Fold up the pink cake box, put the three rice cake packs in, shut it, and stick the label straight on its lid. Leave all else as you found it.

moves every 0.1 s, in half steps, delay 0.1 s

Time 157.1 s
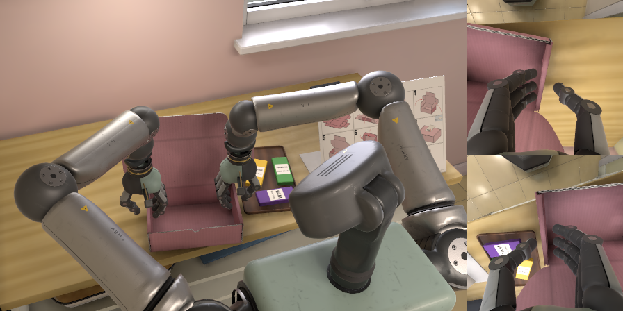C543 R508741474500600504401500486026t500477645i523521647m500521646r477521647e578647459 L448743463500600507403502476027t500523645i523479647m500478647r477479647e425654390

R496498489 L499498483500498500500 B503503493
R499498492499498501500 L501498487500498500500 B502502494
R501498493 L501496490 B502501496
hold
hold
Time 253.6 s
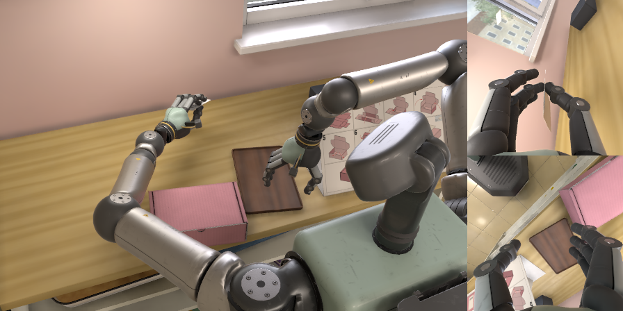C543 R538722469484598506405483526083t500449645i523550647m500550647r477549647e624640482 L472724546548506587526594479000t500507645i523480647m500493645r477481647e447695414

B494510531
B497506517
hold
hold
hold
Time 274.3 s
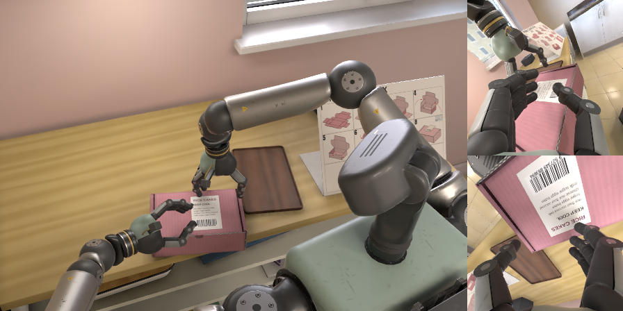C543 R498739476508600505405506532083t500449645i523553647m500549647r477549646e564643462 L475732447578510561545559433024t500522645i523480647m500480647r477480647e430692329

R505498422489540504500i500497500 L443464498
R502502432493538502500e498510506 L446464500
R498508448497534500500 L456470498
R496514462500528500500 L466474496
R499520480500516500500 L480484498
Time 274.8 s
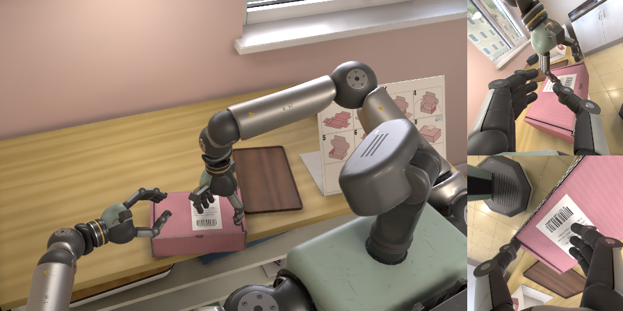C543 R498739458507600497421507562083t500449645i523549646m500549647r477549646e566645465 L460723447578510561545559433024t500522645i523480647m500480647r477480647e430691327

R502522494 L492492501
R503516500
hold
R504502501i500501500
R503494500
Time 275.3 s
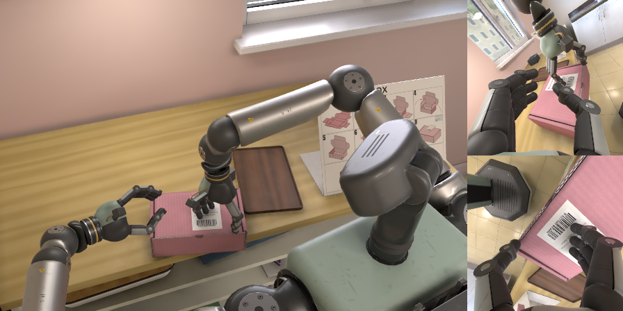C543 R497742456506600498424506565083t500449645i523549646m500549646r477549646e564648466 L458722447578510561545559433024t500522645i523480647m500480647r477480647e430690327

R503484500r500500501
R502476494500498503500
R494480479508498515500
R486490464517496526500
R483498459522494533500
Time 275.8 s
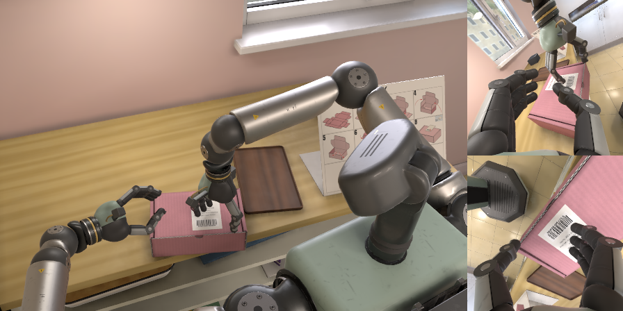C543 R496739454499600502423498564083t500449645i523549646m500550646r477550647e566646467 L458722447578510561545559433024t500522645i523480647m500480647r477480647e430690327

R481504462522492535500e506536529
R483514471522486535500e500574545
R486524482522482533500e500576543 Le499494504
R489524488519484527500e497552524
R492520491515488522500
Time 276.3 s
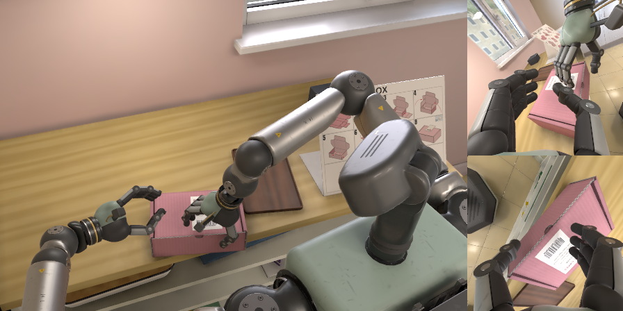C543 R490742447467592520423462551083t500449645i523549646m500550647r477549647e569657475 L458722447578510561545559433024t500522645i523480647m500480647r477480647e430690327

R491512498508492512500
R491504508 L503498497
R490500520501500501500
R490498529
R491498535
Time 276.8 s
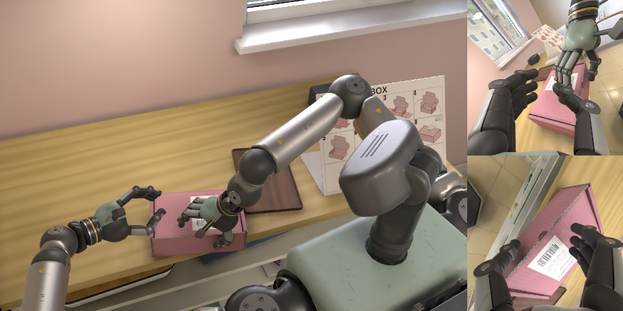C543 R486745449459588523424453545083t500449645i523549646m500550647r477549647e569661477 L458722447578510561545559433024t500522645i523480647m500480647r477480647e430690327

R491498537
R492498536t500501500
R493498532
R496500523
R498498514
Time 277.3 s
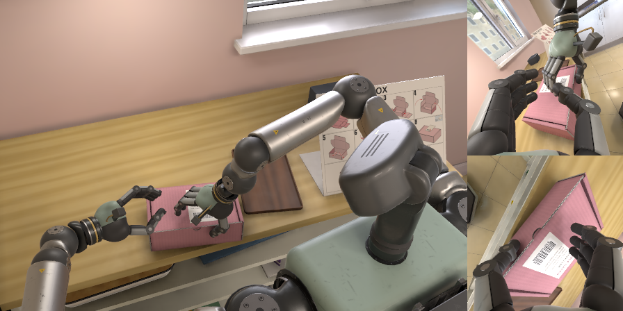C543 R484745459460588523424453545084t500448645i523549646m500550647r477549647e572663479 L458722447578510561545559433024t500522645i523480647m500480647r477480647e430690327

R500498506t500502500
hold
R503498500
R503498500
hold
R507496495
R511492491
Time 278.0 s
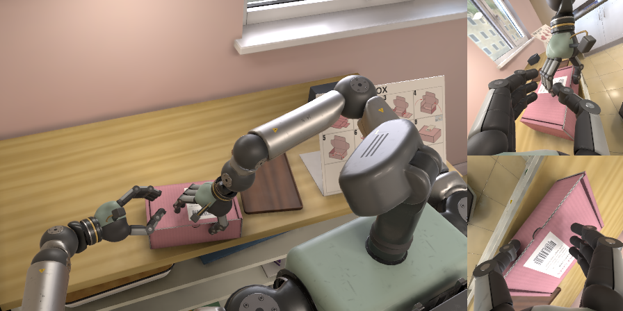C543 R483745460459588523424453545083t500448645i523549646m500550647r477549647e572663480 L458722447578510561545559433024t500522645i523480647m500480647r477480647e430690327

R516488488498502496500
R521484489494504489500t500499500e495484490
R522482493484508473500e484466475
R525480498473514455500e469446454
R528480501468516448500e455440436
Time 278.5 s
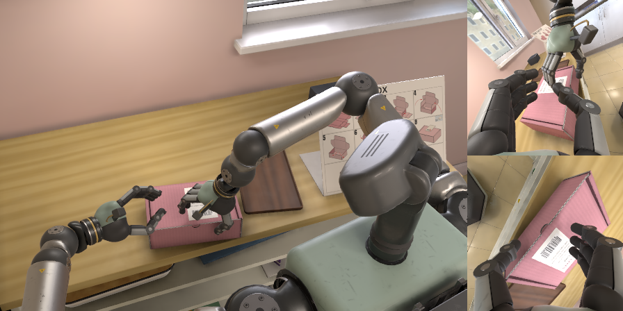C543 R487742458470593519421464550083t500449645i523549646m500550647r477549647e571658477 L458722447578510561545559433024t500522645i523480647m500480647r477480647e430690327

R528480501469516451500e451458435
R524488500478510467500e463482454
R520496502489506482500e480496477
R517508502495502493500e491500492
R511518499e496500496
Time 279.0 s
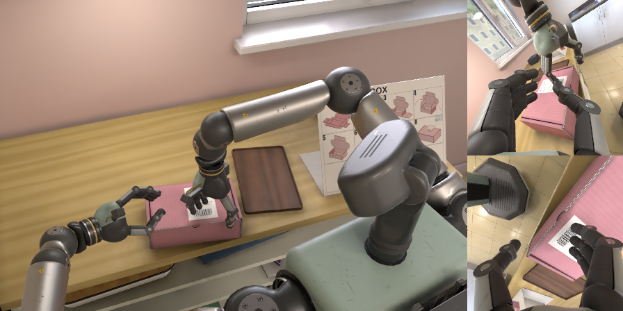C543 R494739457506600498422506563083t500449645i523549646m500550647r477549647e563649465 L458722447578510561545559433024t500522645i523480647m500480647r477480647e430690327

R507520501
R504516498
R501510499
hold
R504506498r500501500
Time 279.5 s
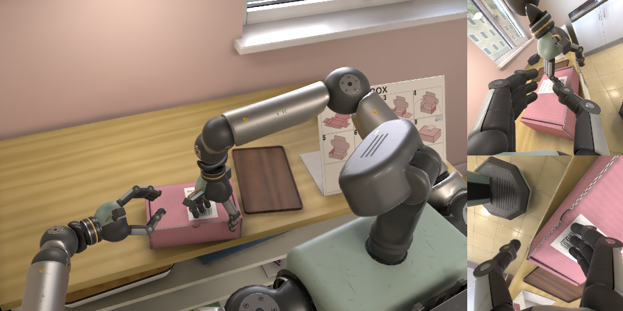C543 R495743458506600498422506563083t500449645i523549646m500550647r477549647e563649465 L458722447578510561545559433024t500522645i523480647m500480647r477480647e430690327

hold
hold
R504490498t500497500i500504500m500503500r500505500 L499496501t500503500i500497500m500497500r500496500
R504474498t500493500i500508500m500508500r500509499 L494492500t500507500i500493500m500493500r500493500
R501456499t500492500i500508500m500509500r500509499 L489484501t500510500i500490500m500490500r500490500
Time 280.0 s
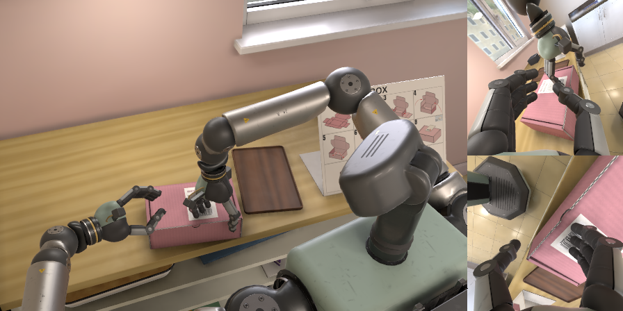C543 R495742458506600498422506563084t500448645i523550646m500550646r477550647e563649465 L458722447578510561545559433025t500522645i523480647m500479647r477480647e430690327

R504444498m500506500r500505500 L483480501t500511500i500489500m500489500r500489500
R509442502m500502500 L479478503t500512500i500488500m500488500r500488500
R512442511e510460477 L475476504t500512500i500488500m500488500r500488500
R517442517e517452472 L475476504t500513500i500488500m500488500r500488500
R523440523e520458480 L476476503t500513500i500488500m500488500r500488500
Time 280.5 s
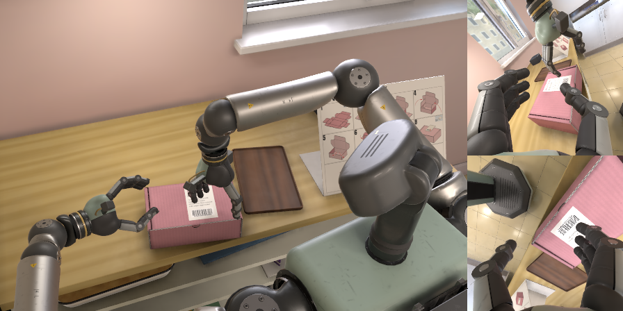C543 R496728458506600497422507563099t500441645i523558646m500558647r477558646e566641462 L452717448578510561545559433054t500536645i523464647m500464647r477464647e430689328

R527442524e522468487 L479478503t500513500i500488500m500488500r500488500
R527446527e520468483 L480480504t500513500i500488500m500488500r500488500
R524454524e517468478 L486486504t500513500i500488500m500489500r500488500
R520462520e513474482 L492488501
R515478510 Lt500506499
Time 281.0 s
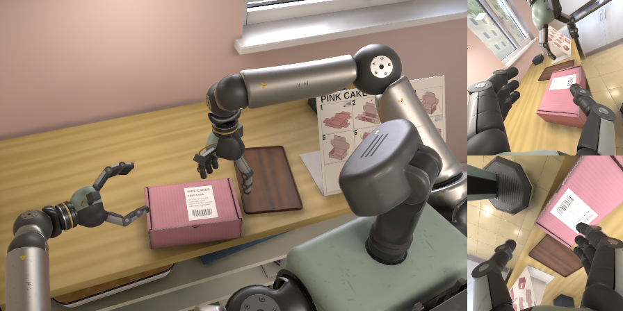C543 R502714465506600497422507563100t500441645i523558646m500558647r477558647e573630457 L446712449578510561544559433090t500554646i523447647m500447647r477447647e429688330

R509490505
hold
Lt500501500
hold
hold
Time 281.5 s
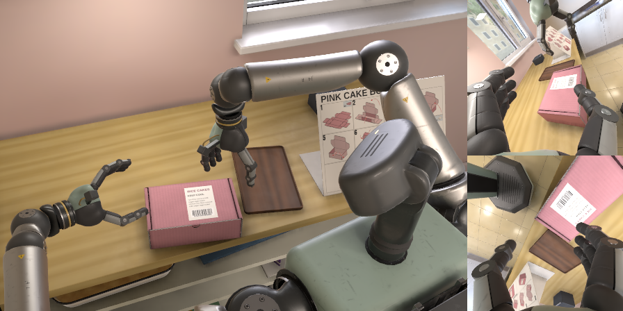C543 R503711467506600497422507563100t500441645i523558646m500558647r477558647e575628456 L445712449578510561545559433099t500560645i523442647m500443647r477442647e429688331

hold
hold
hold
L504496498
hold
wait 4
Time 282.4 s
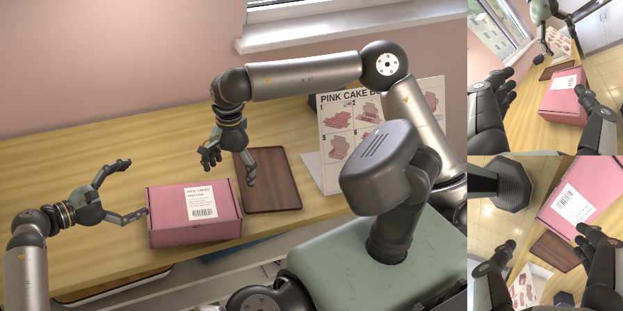C543 R503711467506600497422507563100t500441645i523558646m500558647r477558647e575628456 L445712449578510561545559433099t500560645i523442647m500443647r477442647e429688330

hold
hold
hold
hold
hold
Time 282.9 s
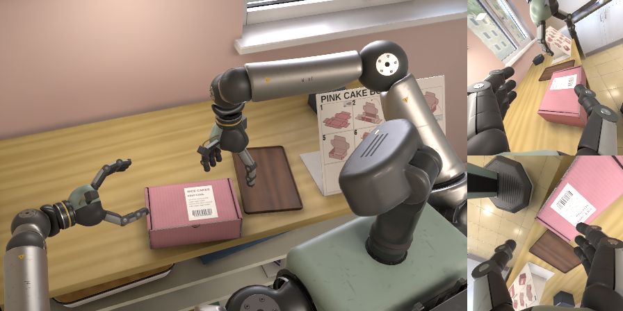C543 R503711467506600497422507563100t500441645i523558646m500558647r477558647e575628456 L445712449578510561545559433099t500560645i523442647m500443647r477442647e429688330

done
